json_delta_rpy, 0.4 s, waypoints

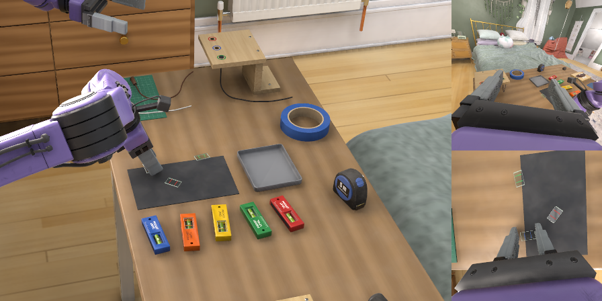R 491 52 19, 40 4 -91, 11 -99 0, 35. L 497 282 241, 85 -52 -10, -53 -85 -5, 94. Camera 282 -1146 1038, 23 74 -63, 96 -27 4

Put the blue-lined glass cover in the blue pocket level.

{"right": {"position": {"x": -0.4, "y": -0.6, "z": -0.1}, "grip": 0.29}, "left": {"position": {"x": 0.0, "y": 0.2, "z": 0.0}}}
